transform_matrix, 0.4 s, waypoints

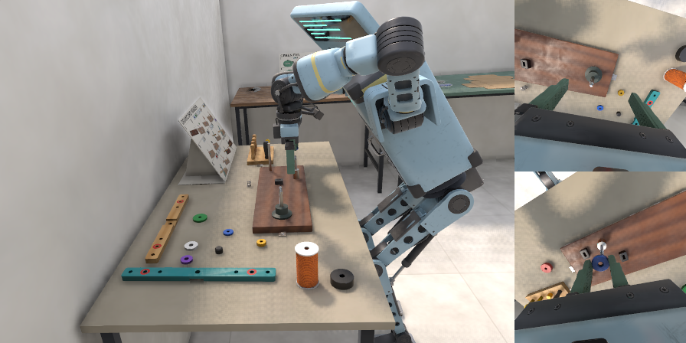R 389 33 154, -1 -1 -100, 19 98 -1, 30. L 409 335 209, 0 0 -100, 1 100 0, 110. Base. Camera 420 1377 617, 8 -92 -38, -100 -5 -7
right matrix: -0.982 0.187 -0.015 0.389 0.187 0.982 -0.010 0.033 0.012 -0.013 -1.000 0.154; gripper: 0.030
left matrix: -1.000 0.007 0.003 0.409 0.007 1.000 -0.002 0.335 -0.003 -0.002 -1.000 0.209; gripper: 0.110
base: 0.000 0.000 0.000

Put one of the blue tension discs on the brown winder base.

right matrix: -0.981 0.195 -0.008 0.389 0.195 0.981 -0.005 0.033 0.007 -0.007 -1.000 0.137; gripper: 0.000
left matrix: -1.000 -0.001 0.002 0.409 -0.001 1.000 0.000 0.335 -0.002 0.000 -1.000 0.209
base: -0.001 0.000 0.000
